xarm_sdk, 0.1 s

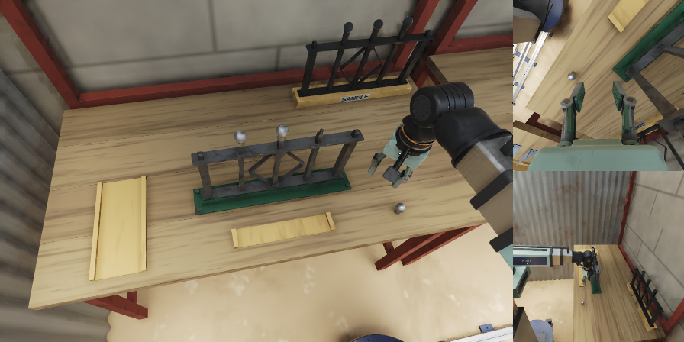R 81 -536 171, 1 0 -100, 70 -71 1, 48. Base. Camera 461 -245 761, -12 -51 -85, -98 19 3
arm.set_servo_cartesian([81.1, -536.1, 170.9, 179.6, -0.4, 44.6])
arm.set_gripper_position(424)
base.move(0.0, 0.0, 0.0)

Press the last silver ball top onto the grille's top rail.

arm.set_servo_cartesian([34.8, -522.1, 128.0, 179.9, 0.0, 52.4])
